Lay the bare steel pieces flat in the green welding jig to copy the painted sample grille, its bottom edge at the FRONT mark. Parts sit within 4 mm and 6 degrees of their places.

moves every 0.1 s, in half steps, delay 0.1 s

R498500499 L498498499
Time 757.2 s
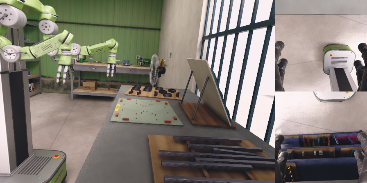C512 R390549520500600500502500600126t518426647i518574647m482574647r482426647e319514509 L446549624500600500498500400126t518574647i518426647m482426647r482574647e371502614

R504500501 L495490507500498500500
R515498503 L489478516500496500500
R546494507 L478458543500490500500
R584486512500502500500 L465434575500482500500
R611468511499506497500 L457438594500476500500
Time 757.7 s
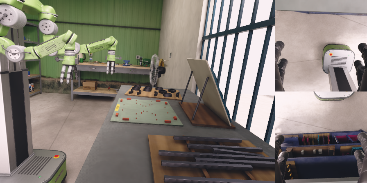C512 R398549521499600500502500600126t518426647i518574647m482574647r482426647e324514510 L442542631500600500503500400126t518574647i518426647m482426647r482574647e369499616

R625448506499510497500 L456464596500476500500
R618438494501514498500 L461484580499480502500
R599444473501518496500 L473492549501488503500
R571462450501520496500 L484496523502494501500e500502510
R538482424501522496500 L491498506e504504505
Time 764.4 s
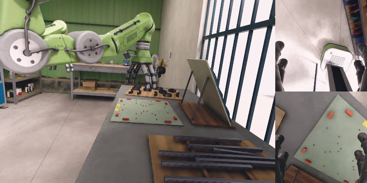C512 R503535442500600500439500579126t518426647i518574647m482574647r482426647e455500388 L376535533500600500593500463126t518574647i518426647m482426647r482574647e360494461

hold
hold
hold
R499504497 L499502497
R499516497e502516501 L499514497e501516503
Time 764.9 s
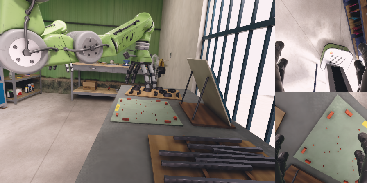C512 R503535442500600500439500579126t518426647i518574647m482574647r482426647e455500388 L376535534500600500593500463126t518574647i518426647m482426647r482574647e360494461

R498530499e502532501 L499530497e502532501
R498542499e503544502 L498544499e502542501
R501548498e502550501 L498548499e501546503
R499546497e502548501 L501546498e501546503
R499542497e502544501 L501542498e502544501
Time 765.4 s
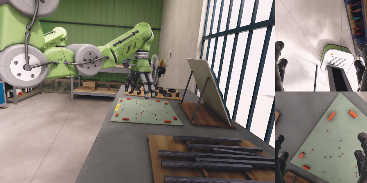C512 R503546442500600500439500579126t518426647i518574647m482574647r482426647e455510388 L376546534500600500593500463126t518574647i518426647m482426647r482574647e360503461

R499542497e502542501 L499540497e501544503
R499542497e502544501 L498542496e502544501
R499540497e503544502 L499540497e502542501
R499540497e503542502 L499540497e501542503
R499532497e501534503 L501532498e501536503
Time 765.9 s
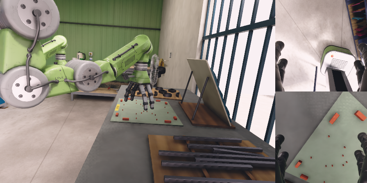C512 R503558442500600500439500579126t518426647i518574647m482574647r482426647e455522388 L376558534500600500593500463126t518574647i518426647m482426647r482574647e360515461

R498518499e502522501 L499518497e501526506
Le501510503
hold
R499500497e503502502 Le502500504
hold
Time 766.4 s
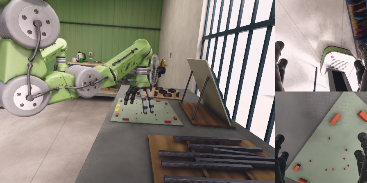C512 R503561442500600500439500579126t518426647i518574647m482574647r482426647e455527388 L376561533500600500593500463126t518574647i518426647m482426647r482574647e360520461

hold
R508486496501496498500t500505500i500495500m500495500r500505500
R525470493503488495500t500511500i500490500m500490500r500510500
R556444485507472490500t500512500i500489500m500489500r500511500
R588422475510456485500t500510500i500489500m500489500r500511500
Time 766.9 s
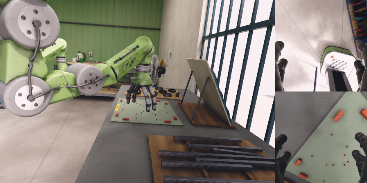C512 R507557441503600502433500574117t518434647i518566647m482566647r482434647e456525388 L376561534500600500593500463126t518574647i518426647m482426647r482574647e360520461

R606412466511448481500t500503501i500496501m500496501r500504501
R614408458512444476500t500512502i500477502m500477502r500523502e558466497
R617406450508442474500t500497499i500498499m500498499r500502499e563464490 Le501504503
R617406447508442471500t500499499
R615406446507442469500t500500499i500500499m500500499r500500499
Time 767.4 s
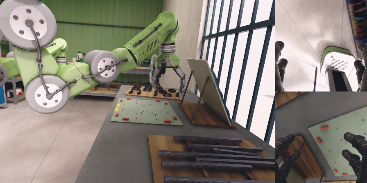C512 R538532431517597516406511531092t518443648i518551648m482551648r482450648e470513387 L376561534500600500593500463126t518574647i518426647m482426647r482574647e360521461

R615408446504444466500t500501499i500505499m500505499r500495499
R617406450501446464500
R619406461499446463500
R620408481498448460500
R621408501498450460500
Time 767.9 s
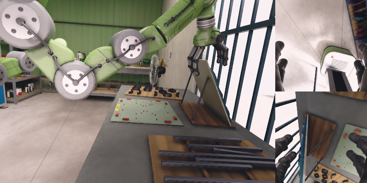C512 R568509420531590529408537485099t518442646i518557647m482557647r482443647e490498381 L376561533500600500593500463126t518574647i518426647m482426647r482574647e360521461

R613418520497456462500
R603430534497462462500
R574456534499472470500
R540478523499486480500
R516494511501494488500e510508507 Le501502503
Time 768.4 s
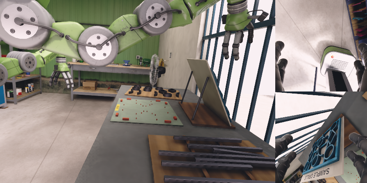C512 R597490425543581541436559451100t518442646i518558647m482558647r482442647e505477381 L376561533500600500593500463126t518574647i518426647m482426647r482574647e360521461

Re505516503
hold
hold
R497498501
hold
R495498497t500508500i500495500m500495500r500505500
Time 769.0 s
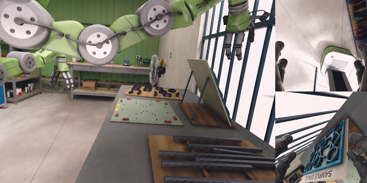C512 R600489427546578542440562449100t518442646i518558647m482558647r482442647e506478382 L376561533500600500593500463126t518574647i518426647m482426647r482574647e360521461

R493504493497500501500t500513500i500490500m500490500r500510500
R490514483494496501500t500514500i500488500m500488500r500512500
R481534467489490502500t500508500i500488500m500488500r500512500
R475554449483484503500i500488500m500488500r500512500
R467570436477480506500t500502500i500488500m500488500r500512500
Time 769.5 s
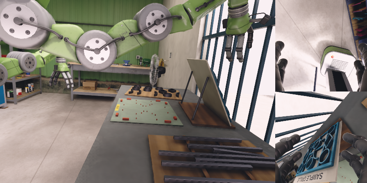C512 R598493423544581540442559444075t518456646i518547646m482547646r482453646e506481380 L376561533500600500593500463126t518574647i518426647m482426647r482574647e360521461

R460582424473476508500t500504500i500488500m500488500r500512500
R459586423473474508500t500506500i500488500m500488500r500512500e485548475
R457588424474472509500t500510500i500488500m500488500r500512500e487552476 Le502492501
R456590426473472511500t500512500i500488500m500488500r500512500
R456590426475472512500t500512500i500488500m500488500r500512500
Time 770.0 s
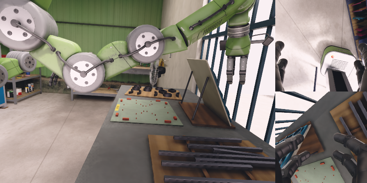C512 R587518401530591527456539419048t518464646i518528647m482528647r482472647e501496373 L376561533500600500593500463126t518574647i518426647m482426647r482574647e360521461

R458592427476472513500t500512500i500495500m500495500r500505500
R458592427476472513500t500512500i500495500m500495500r500505500e482536480
R457594432477470516500t500506499i500490497m500490497r500510497e484540484
R457594432477470516500t500501500i500499500m500499500r500501500
R456594433480470515500t500502500i500499500m500499500r500501500
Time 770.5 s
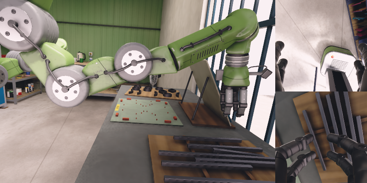C512 R575544382514598513477516404020t518480646i518516646m482516646r482484646e495508367 L376561533500600500593500463126t518574647i518426647m482426647r482574647e360520461

R458588437483472515500t500513496i500486494m500486494r500514494
R465576449484476513500t500500501i500501501m500501501r500499501
R473556462488482511500t500501500i500498500m500498500r500502500
R484532477493490507500t500495502i500509503m500509503r500491503
R492514490
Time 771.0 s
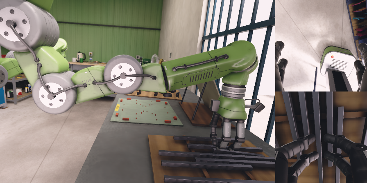C512 R566564368501600502497502400013t518483646i518513645m482513645r482488645e490515363 L376561533500600500593500463126t518574647i518426647m482426647r482574647e360520461

R495504497i500504501m500504501r500496501
hold
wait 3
R497498501
R496498502
hold
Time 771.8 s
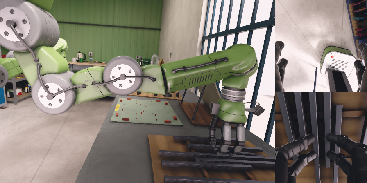C512 R566566367500600500499500400019t518482646i518517646m482517646r482483646e489516363 L376561533500600500593500463126t518574647i518426647m482426647r482574647e360520461

hold
R497494491
R497490476500498500500
R499492446
R501494418
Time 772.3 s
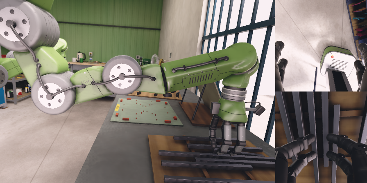C512 R565565365500600500499500400019t518482646i518517646m482517646r482483646e489515362 L376561533500600500593500463126t518574647i518426647m482426647r482574647e360520461

R499498407500498500500
R499504410
R499510438
R497514469
R498508489498498499500
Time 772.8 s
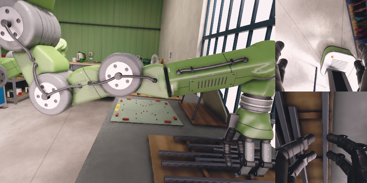C512 R566566344500600501500501400019t518482646i518518646m482517646r482483646e490514352 L376561533500600500593500463126t518574647i518426647m482426647r482574647e360520461

hold
hold
hold
R494504498
R493510500500502500500e496518502 Le501498503
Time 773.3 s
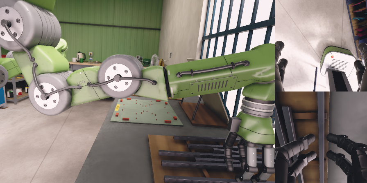C512 R566567342500600500501500400019t518482646i518517646m482517646r482483646e490515352 L376561533500600500593500463126t518574647i518426647m482426647r482574647e360520461

R496520499
R497526501t500502500i500498500m500498500r500502500
R496518499t500504500i500495500m500495500r500505500
R497508498
Rt500504500i500495500m500495500r500505500
